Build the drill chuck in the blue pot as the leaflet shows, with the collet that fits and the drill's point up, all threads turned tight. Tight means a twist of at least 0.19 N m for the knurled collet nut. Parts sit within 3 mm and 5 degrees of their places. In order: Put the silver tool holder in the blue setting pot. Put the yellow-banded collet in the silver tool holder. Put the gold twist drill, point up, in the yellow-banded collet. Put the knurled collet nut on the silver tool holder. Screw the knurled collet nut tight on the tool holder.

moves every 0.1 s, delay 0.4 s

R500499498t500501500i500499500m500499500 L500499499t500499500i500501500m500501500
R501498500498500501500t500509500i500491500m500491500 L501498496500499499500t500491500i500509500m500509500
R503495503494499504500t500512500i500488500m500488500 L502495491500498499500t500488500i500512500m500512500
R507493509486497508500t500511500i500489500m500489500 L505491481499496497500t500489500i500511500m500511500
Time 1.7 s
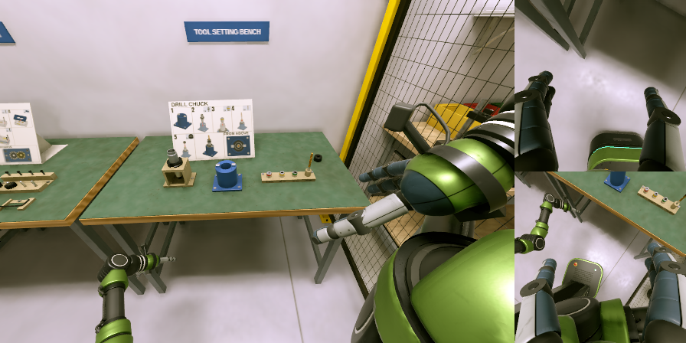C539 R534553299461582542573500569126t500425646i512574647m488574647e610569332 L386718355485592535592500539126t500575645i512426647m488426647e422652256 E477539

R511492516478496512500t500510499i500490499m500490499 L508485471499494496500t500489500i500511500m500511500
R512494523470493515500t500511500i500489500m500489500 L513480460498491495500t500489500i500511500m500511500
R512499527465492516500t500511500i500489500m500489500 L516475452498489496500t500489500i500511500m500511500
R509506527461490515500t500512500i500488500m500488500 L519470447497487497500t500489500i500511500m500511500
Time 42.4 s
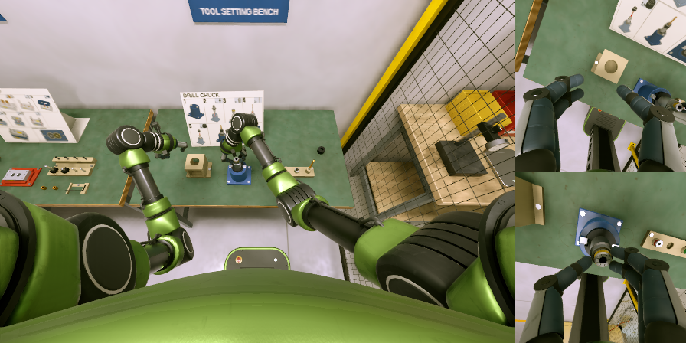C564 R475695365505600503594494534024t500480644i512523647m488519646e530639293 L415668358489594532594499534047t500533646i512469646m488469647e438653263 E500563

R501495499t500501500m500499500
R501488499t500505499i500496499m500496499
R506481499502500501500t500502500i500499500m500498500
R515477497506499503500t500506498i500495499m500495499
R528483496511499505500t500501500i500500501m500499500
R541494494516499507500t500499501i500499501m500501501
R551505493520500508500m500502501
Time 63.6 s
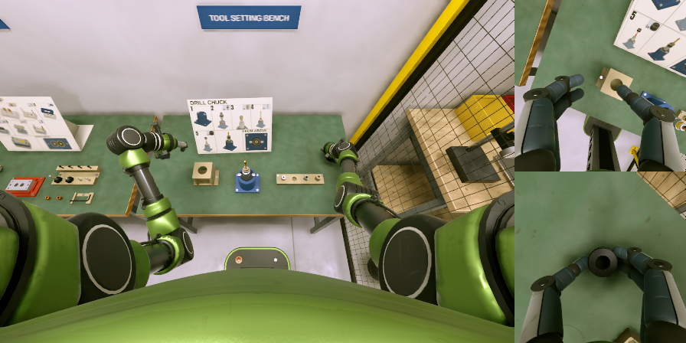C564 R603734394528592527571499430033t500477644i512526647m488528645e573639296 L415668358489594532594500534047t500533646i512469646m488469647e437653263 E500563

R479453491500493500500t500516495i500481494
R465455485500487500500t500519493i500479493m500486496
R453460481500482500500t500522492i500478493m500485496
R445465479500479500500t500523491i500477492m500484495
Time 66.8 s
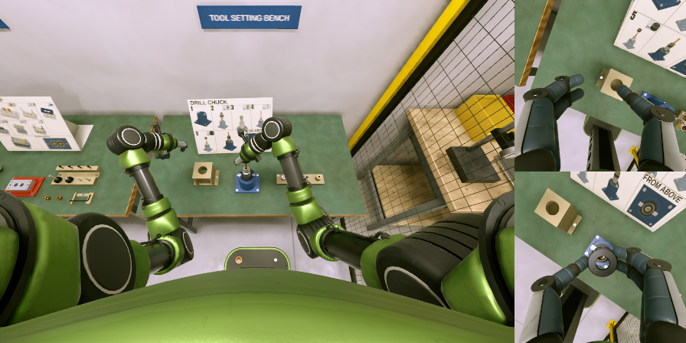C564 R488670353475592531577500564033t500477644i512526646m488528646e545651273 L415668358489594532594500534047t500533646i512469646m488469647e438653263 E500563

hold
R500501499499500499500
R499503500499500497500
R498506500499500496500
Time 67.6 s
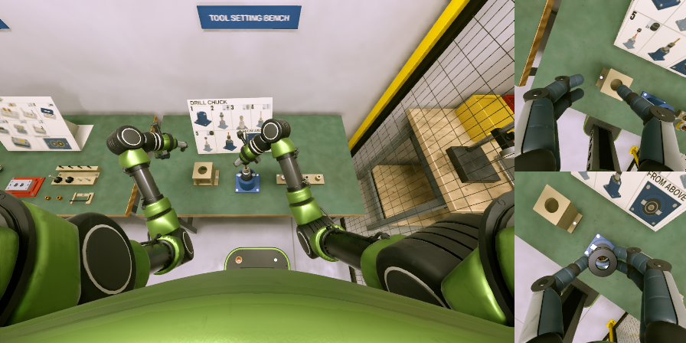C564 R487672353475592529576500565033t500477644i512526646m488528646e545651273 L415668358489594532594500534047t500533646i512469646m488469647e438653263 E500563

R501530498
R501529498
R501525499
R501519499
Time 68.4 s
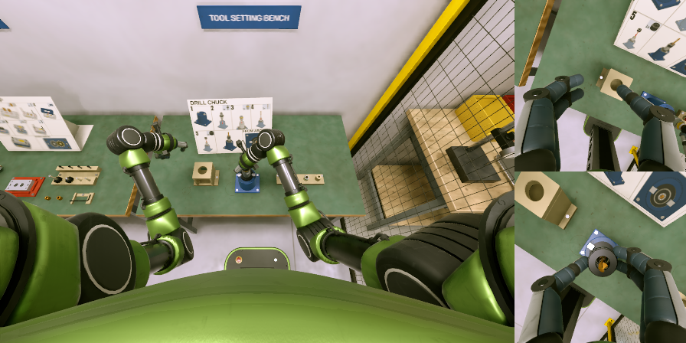C564 R486687353479593529576497565033t500477644i512526646m488528646e545651271 L415668358489594532594500534047t500533646i512469646m488469647e438653263 E500563

R501509498
R501506498500502500500
R500503499500505500500t500522492i500476491
R500500499500510500500
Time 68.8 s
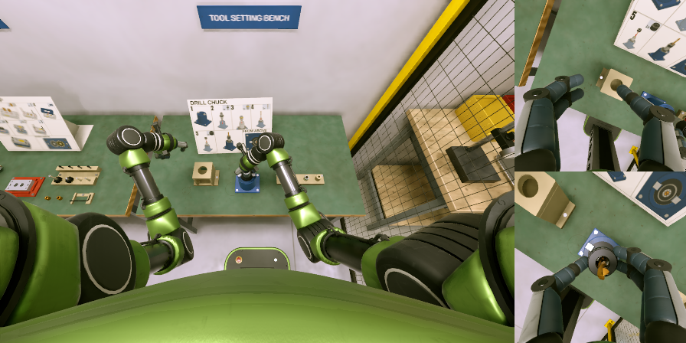C564 R486692353479593529576497565033t500477644i512526646m488528646e546652270 L415668358489594532594500534047t500533646i512469646m488469647e438653263 E500563

R500500499500514500500
R500500499500517500500
R500500499500520500500
R500500499500522500500
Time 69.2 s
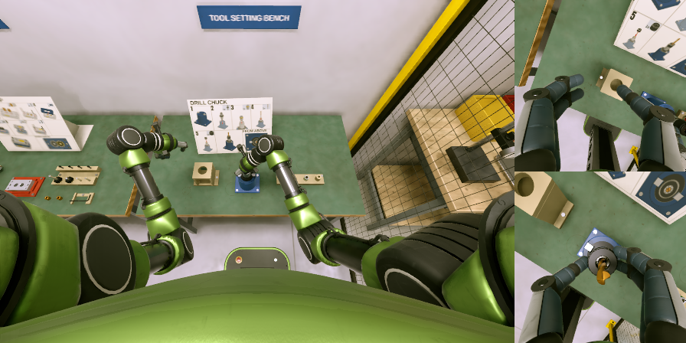C564 R486694353480593530579497561033t500477644i512526646m488528646e546652269 L415668358489594532594500534047t500533646i512469646m488469647e438653263 E500563

R499500499500523500500
R500500499501523500500
R500500499501523501500
R500500499501523501500
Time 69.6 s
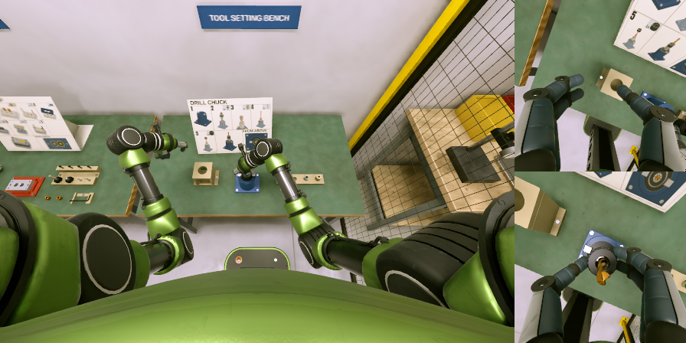C564 R486694354486594532588497547033t500477644i512526646m488527646e547652267 L415668358489594532594500534047t500533646i512469646m488469647e438653263 E500563

R500500499500523500500
R500500499500521500500
R500500499500519500500
R500500499501515500500
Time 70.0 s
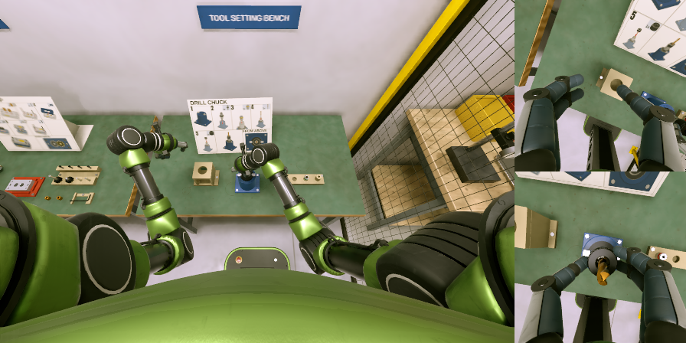C564 R486693354494594535597497523033t500477644i512526646m488527646e547653263 L415668358489594532594500534047t500533646i512469646m488469647e438653263 E500563

R500500499501511500500
hold
R501500499500503500500
hold
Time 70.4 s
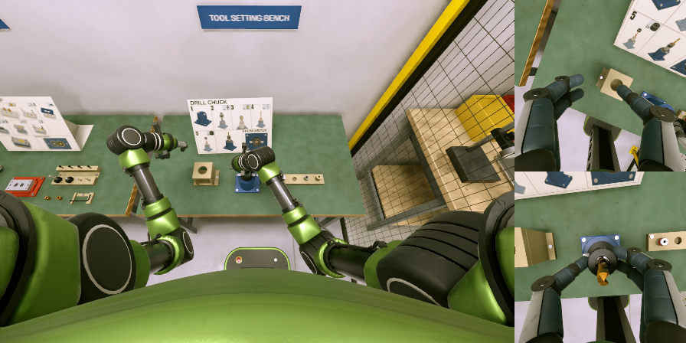C564 R486694354502594535600498500033t500477644i512526646m488527646e547653261 L415668358489594532594500534047t500533646i512469646m488469647e438653263 E500563

hold
hold
Rt500511497i500488497m500492499
Rt500499500i500499500m500499500
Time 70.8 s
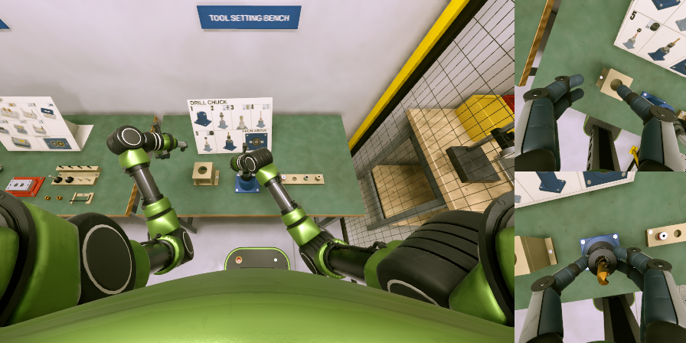C564 R486694354505594535600498492033t500477644i512526646m488527646e547653261 L415668358489594532594500534047t500533646i512469646m488469647e438653263 E500563

Rt500499500i500501500m500501500
Rt500498500i500502500m500503500
Rt500497500i500503500m500504500
Rt500491500i500508500m500508500
R501499499498500500500t500481500i500517499m500516500
R502499499496500501500t500481501i500517500m500516501
R504499500492500502500m500510501
R505499500488501502500m500504500
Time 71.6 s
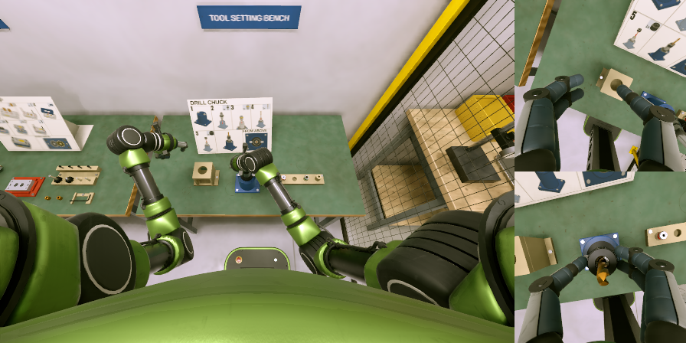C564 R486694354505594535600497492040t500472645i512529647m488531646e547653261 L415668358489594532594500534047t500533646i512469646m488469647e438653263 E500563

R507498501484501502500
R507498501481501503500
R507498500482500503500
R507498499483500503500
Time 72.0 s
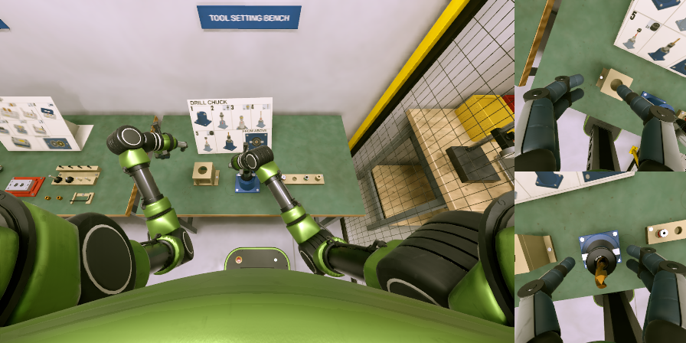C564 R487694354504595530600498492076t500453646i512546647m488546647e547653262 L415668358489594532594500534047t500533646i512469646m488469647e438653264 E500563

R506498499487500502500
R505498499491500501500
R510499498
R515499499
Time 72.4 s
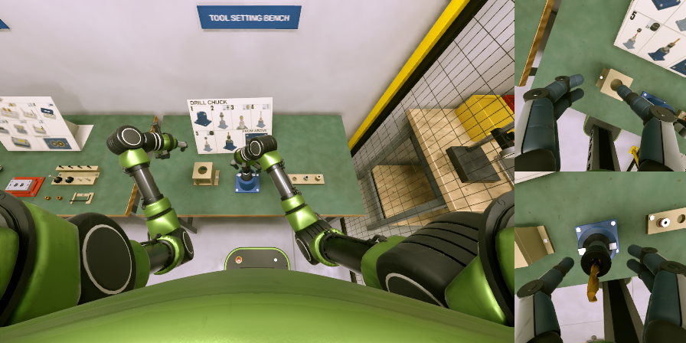C564 R489694354501599511600499492077t500452646i512547647m488547647e544652269 L415668358489594532594500534047t500533646i512469646m488469647e438653263 E500563

R517499505499500500500
R516500512
R517500515
R521500514t500505500
